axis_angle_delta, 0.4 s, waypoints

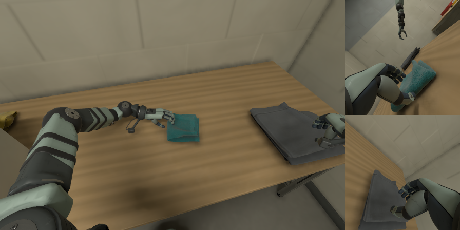R 545 -322 219, 25 -1 -97, 97 1 25, 33, tips 12 16 104, 17 62 105, 3 62 105, -11 63 102. L 568 183 42, 17 -57 -81, -22 78 -59, 42, tips 13 -12 104, 18 -67 105, 3 -67 105, -10 -68 102. Base. Head 17 49. Camera 129 23 638, 63 20 -75, 30 -96 0

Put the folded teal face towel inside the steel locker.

right position: 0.0 0.0 0.0; thumb: 0.0 0.0 0.0; index: 0.0 0.0 0.0; middle: 0.0 0.0 0.0; ring: 0.0 0.0 0.0
left position: 0.0 -0.2 -1.2; gripper: 4.2; thumb: 0.0 0.0 0.0; index: 0.0 0.0 0.0; middle: 0.0 0.0 0.0; ring: 0.0 0.0 0.0
base: 0.0 0.0 0.0
